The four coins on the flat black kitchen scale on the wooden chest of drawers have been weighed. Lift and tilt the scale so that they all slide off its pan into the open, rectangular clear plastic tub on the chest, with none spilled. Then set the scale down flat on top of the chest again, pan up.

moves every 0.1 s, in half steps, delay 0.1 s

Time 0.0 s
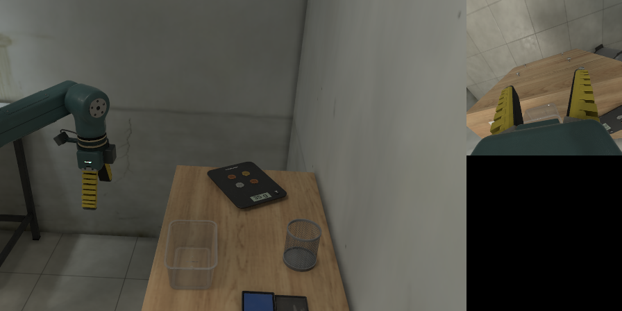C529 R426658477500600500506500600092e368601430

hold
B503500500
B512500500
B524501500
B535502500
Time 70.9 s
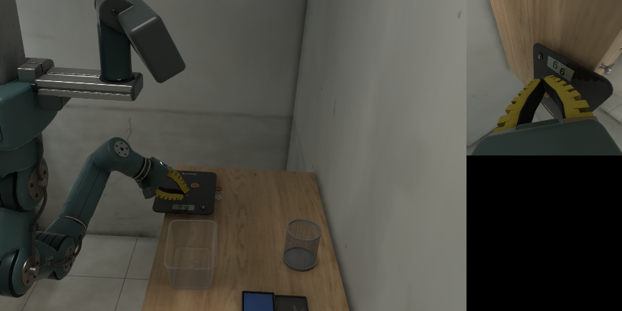C529 R474680516569566528442575468000e411667432

R522504537493482529500
R519506529494484526500
R513510520495488519500
R507516509
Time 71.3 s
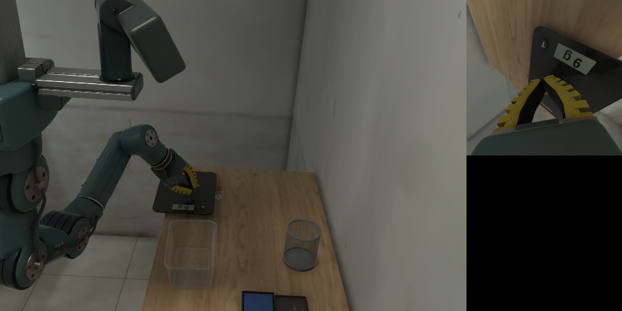C529 R479682523549581532432558455000e417660443

R501516503499498504510
R498510499
R500504500500500500512
hold
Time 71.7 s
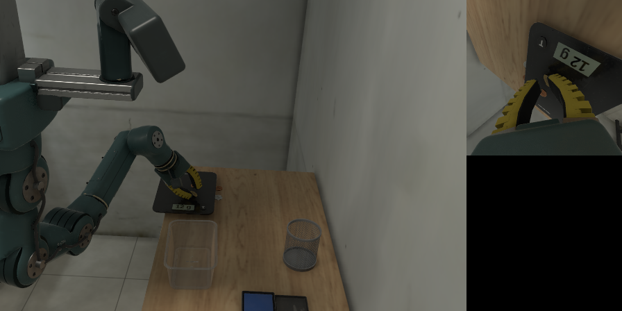C529 R479684524547582531432557454017e418660444

hold
hold
R498498499
R494496498
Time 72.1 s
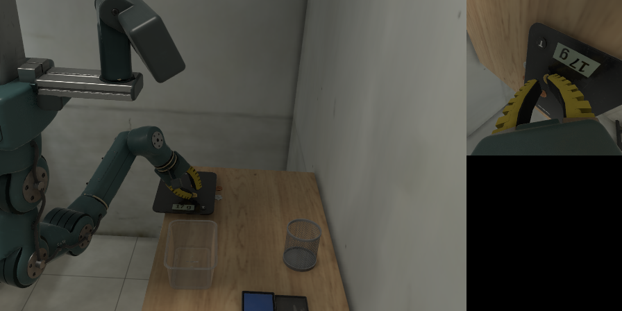C529 R479684524548582531432557454013e418660444

R490494494
R485492490
R482488486
R483482489500498500500
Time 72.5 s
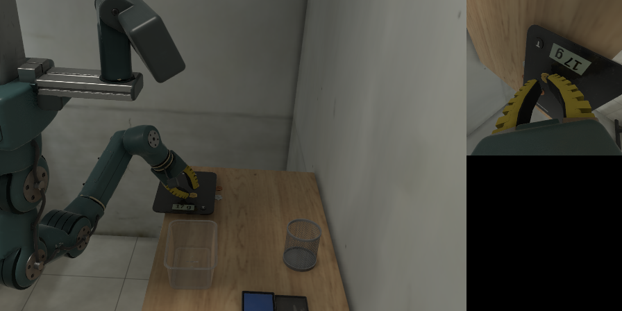C529 R476683522548582531432557454013e417661442

R490476492500496500500
R507478503500486500500
R524486510500474500496
R535494514500468500500
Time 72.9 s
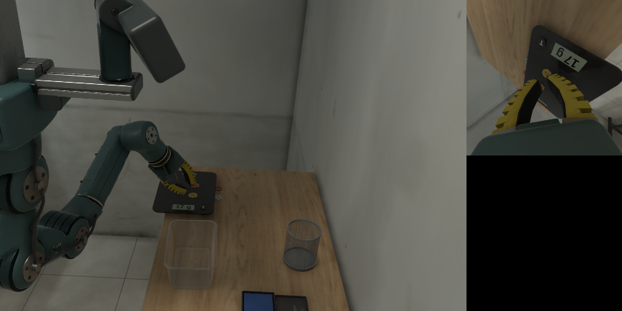C529 R476679521545582535436557449013e416660441

R538500517502464501500
R538506517500464500500
R538506517501464498497
R538506517500462500500
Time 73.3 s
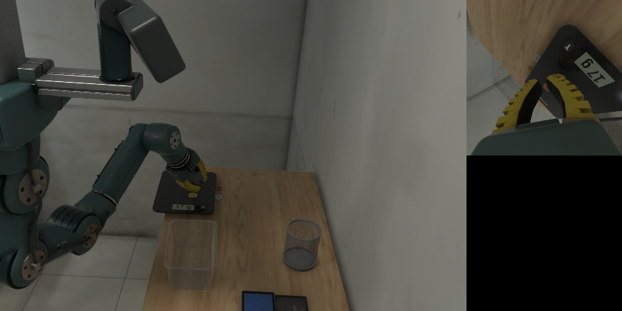C529 R485679525533582547453557432006e423658443

R538504517502462501500
R538504517502464501500
R536506517500464500494
R536506517501464498500
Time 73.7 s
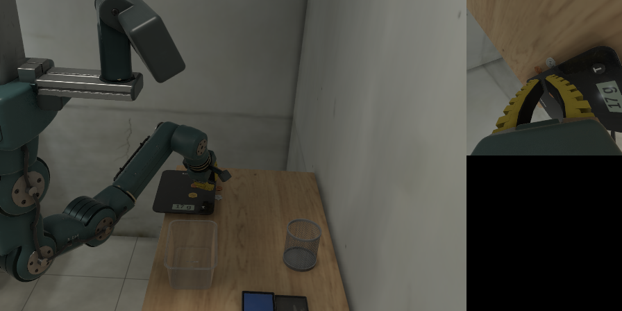C529 R492680529520582554471557423004e429655446

R535510516501464498500
R528522517500466500500
R519532516500470500500
R509532510500480500500
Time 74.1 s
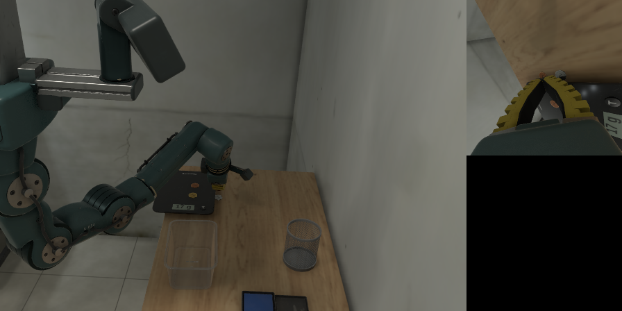C529 R499684533505582557492557418000e438650451

R500530504500490500500
R497522501
R498516499
hold
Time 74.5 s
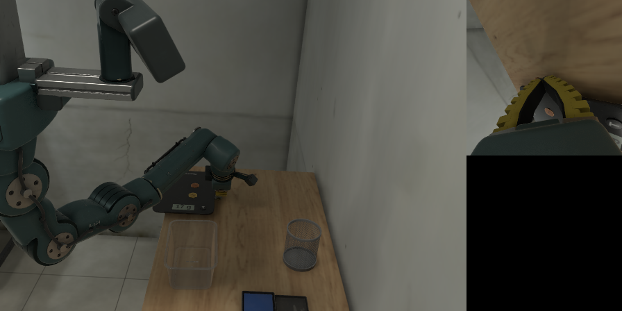C529 R500690534501582557498557418000e441650453

hold
hold
R500502500
R500504500
R500506500
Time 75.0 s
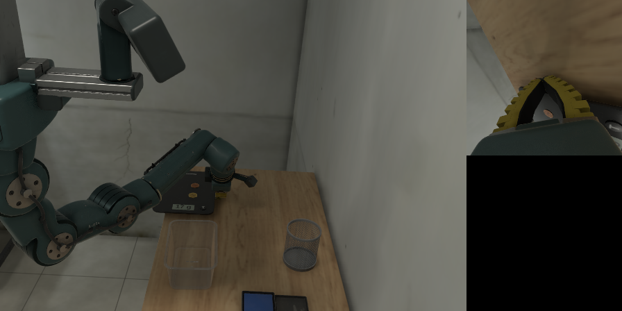C529 R500690534501582557498557418000e441650453

R501506498500502500500
R503508493498510499500
R505508483496520500500
R506510474493528502500
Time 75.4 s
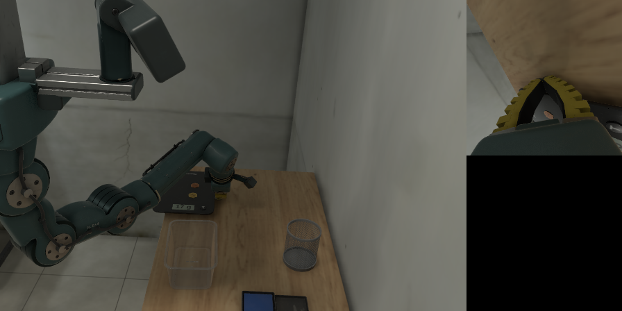C529 R500690533505582557494557418000e440651452

R508510469492534503500
R509512467492538503500
R509512465490538503500
R508512462490538505500
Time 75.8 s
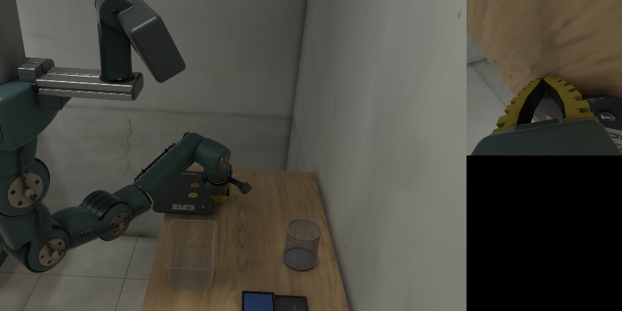C529 R503691527518585549470552420000e436654449

R509512461490538505500
R510512459491538505500
R510512459491538505500
R511512457491538505500
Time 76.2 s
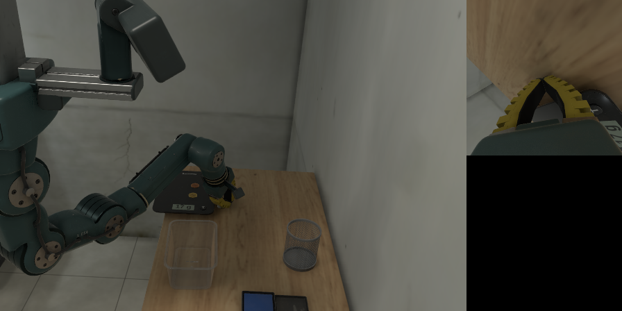C529 R505691520526588540449548428000e435655448

R511512457491538505500
R509512456491538505500
R507512455491538505500
R505510455494538504500
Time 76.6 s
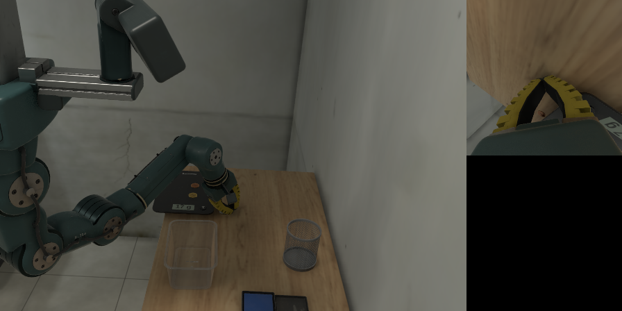C529 R507691511533591526428542445000e434655447

R502510456497540503500
R499510454497540503500
R498510456497538503500
R492510456497538501500
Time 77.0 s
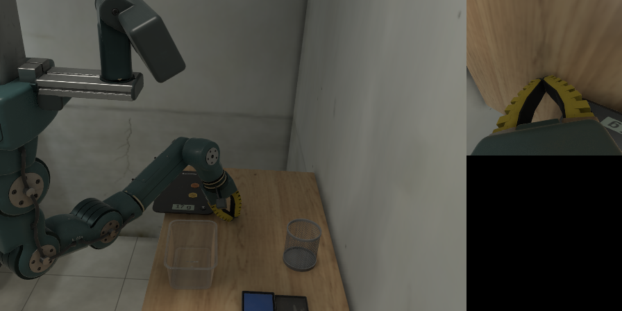C529 R507691504537592516415540465000e432656446

R480510458498540499500
R466508461498538499500
R458508464498536499500
R449510471498528499500
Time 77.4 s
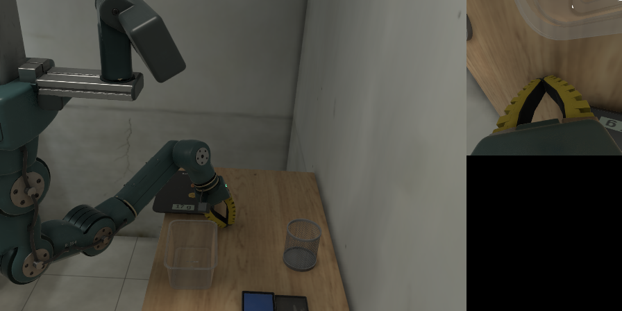C529 R503691496540591506409541489000e429659443

R441510481496518499500
R432510486497512497500
R428510491498508495500
R425510494498504493500
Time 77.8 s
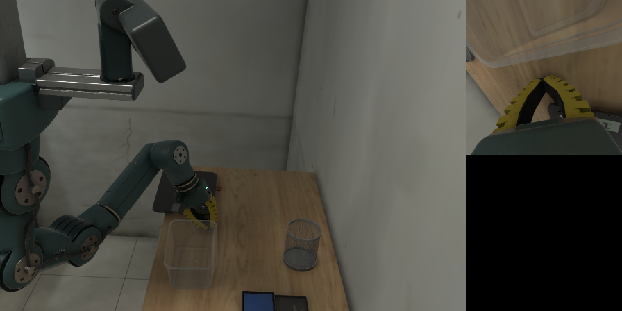C529 R491691492544590500410544501000e422662438

R426508497497502490500
R427508495498502488500
R429508496499500487500
R439508495499500487500
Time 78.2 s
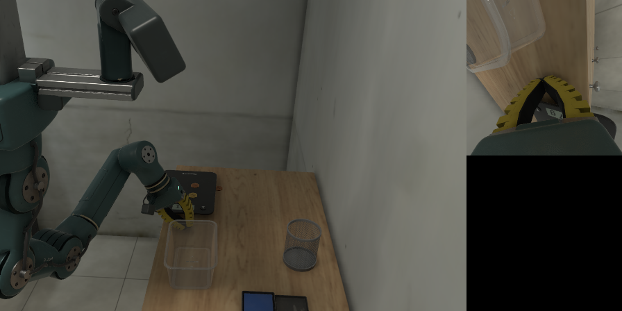C529 R474690492553585499415553503000e413666429

R454508497497500490500
R471508497498500495500
hold
R493508497
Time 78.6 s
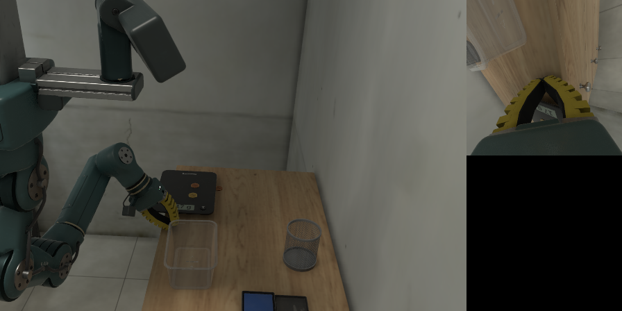C529 R468690492558581499419558502000e410667426

hold
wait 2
R496500499
R496492500
R489482511
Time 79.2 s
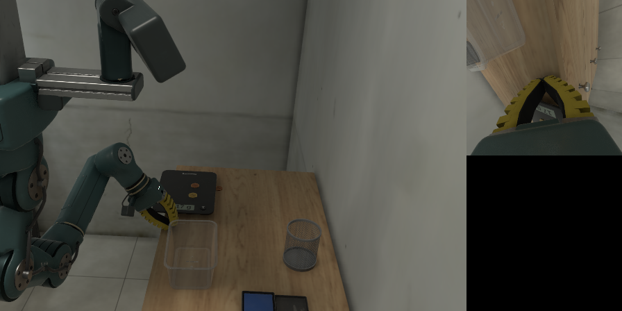C529 R468690492558582499418558502000e410667426

R484474524
R483478528
R484484524
R490492513
